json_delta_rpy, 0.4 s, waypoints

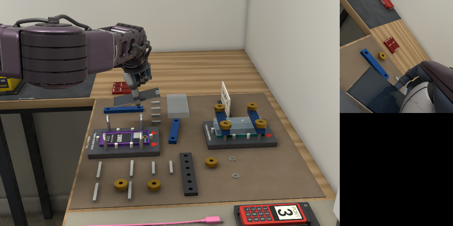R 482 -125 107, 14 -2 -99, 31 95 2, 34, tips 13 6 105, 13 70 105, 5 36 57, -8 35 52, -18 34 47. Base. Camera 191 -968 537, 36 80 -48, 91 -42 -2

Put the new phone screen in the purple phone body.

{"arm": {"position": {"x": -41.7, "y": -34.7, "z": -21.7}, "rotation": {"roll": -0.8, "pitch": 0.7, "yaw": -3.6}, "grip": 0.24, "thumb": {"thumb_x": 0.3, "thumb_y": 4.6, "thumb_z": 0.0}, "index": {"index_x": -1.0, "index_y": -4.0, "index_z": 0.0}, "middle": {"middle_x": 0.0, "middle_y": 0.0, "middle_z": -0.1}, "ring": {"ring_x": -0.1, "ring_y": 0.1, "ring_z": -0.3}, "little": {"little_x": 0.0, "little_y": 0.0, "little_z": -1.0}}, "base": {"forward": 0.1, "left": -0.1, "turn_left": 0.0}}
